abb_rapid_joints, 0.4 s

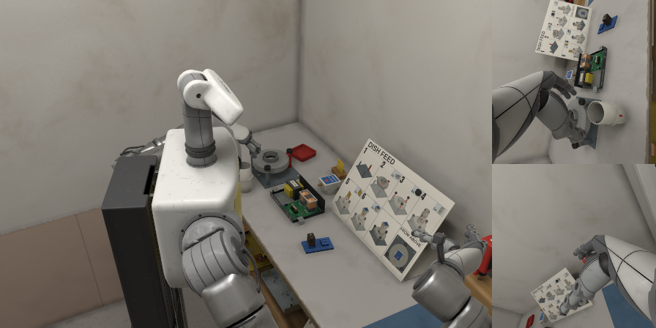R joints 29 42 -5 110 -97 57 -116, 578 -106 436, -7 97 -24, 99 4 -12, 104, tips 9 -10 133, 25 112 135, 7 113 135, -11 113 131. L joints -51 29 59 128 79 -68 -59, 143 673 181, 14 38 -91, -93 36 0, 78, tips 11 -5 134, 26 -99 135, 7 -100 135, -11 -43 71. Torso joints 811. Base. Camera 145 -897 1165, 0 83 -55, 100 -3 -4
T_ROB_R: MoveAbsJ [29.5,41.5,-5.1,110.0,-96.7,57.1,-115.9], vmax, fine, tool0;
T_ROB_R: g_MoveTo 103.7;
T_ROB_R: Set_thumb [8.8,-10.0,133.1];
T_ROB_R: Set_index [24.9,112.2,134.9];
T_ROB_R: Set_middle [6.5,112.7,135.3];
T_ROB_R: Set_ring [-11.4,113.1,131.3];
T_ROB_L: MoveAbsJ [-50.8,29.3,59.2,128.1,78.7,-67.8,-58.6], vmax, fine, tool0;
T_ROB_L: g_MoveTo 78.3;
T_ROB_L: Set_thumb [11.0,-4.6,134.0];
T_ROB_L: Set_index [25.8,-98.6,135.5];
T_ROB_L: Set_middle [6.9,-99.5,135.2];
T_ROB_L: Set_ring [-10.9,-43.3,71.1];
Set_torso [810.6];
Set_base [0.0,0.0,0.0];

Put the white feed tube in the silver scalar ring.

T_ROB_L: MoveAbsJ [-49.6,26.3,56.3,127.1,75.5,-65.4,-61.0], vmax, fine, tool0;
T_ROB_L: g_MoveTo 75.2;
T_ROB_L: Set_thumb [11.3,-5.3,133.9];
T_ROB_L: Set_index [25.3,-96.5,135.4];
T_ROB_L: Set_middle [6.9,-96.8,135.2];
T_ROB_L: Set_ring [-10.9,-43.9,70.5];
